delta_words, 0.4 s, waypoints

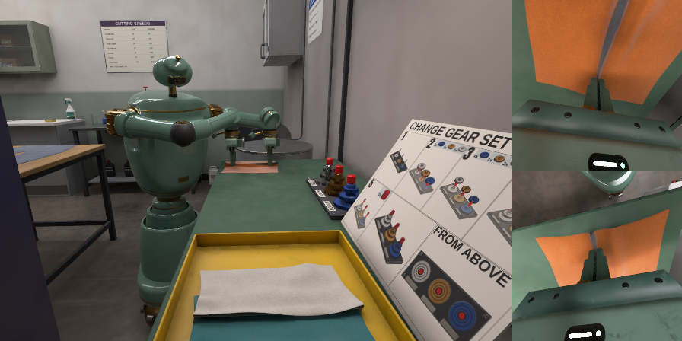R -111 302 1261, 1 100 0, -3 0 100, 2. L 62 302 1264, 1 100 0, -4 0 100, 2. Base. Camera 322, 0 26 97, 100 1 0

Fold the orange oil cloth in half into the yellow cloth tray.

R right 1 up 27 near 2 close 2 L right 1 up 26 near 2 tipaway 0 close 2 B500500500
